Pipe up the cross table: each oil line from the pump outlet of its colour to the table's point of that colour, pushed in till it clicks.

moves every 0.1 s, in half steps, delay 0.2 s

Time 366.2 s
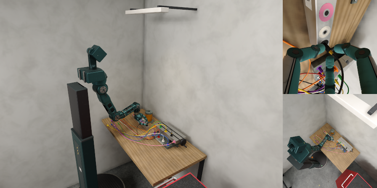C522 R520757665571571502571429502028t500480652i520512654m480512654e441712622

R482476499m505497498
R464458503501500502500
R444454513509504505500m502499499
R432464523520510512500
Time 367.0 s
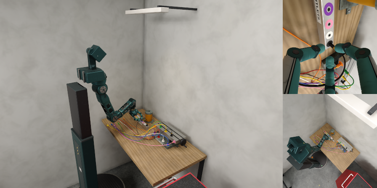C522 R501749671560580509580442484023t500480652i518510653m483510652e436714620

R446520525521514540500
R444518523519514541500
R447516523519514541500
R447514523519516541500
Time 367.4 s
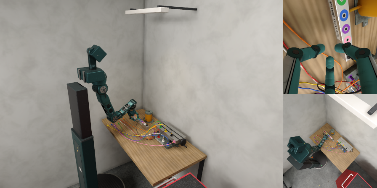C522 R489754676536592516590471467024t500480652i518510653m483510652e436714619

R446512522520516542500
R448510521519514541500
R448504521518514542500
R448500521518514542500
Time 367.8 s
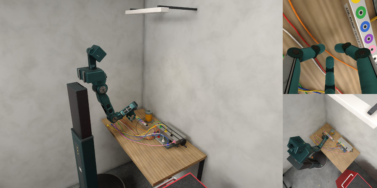C522 R476756682509596527589504455024t500480652i518510653m483510652e436714617

R449496522518514542500
R449496522518514542500
R447494523518514542500
R447492523518514542500
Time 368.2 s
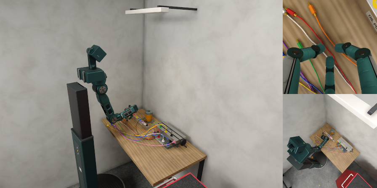C522 R464756687483591539578536449024t500480652i518510653m483510652e435715615

R447492523518514542500
R447496523518514542500
R443510527516512540500
R443526532514512537500
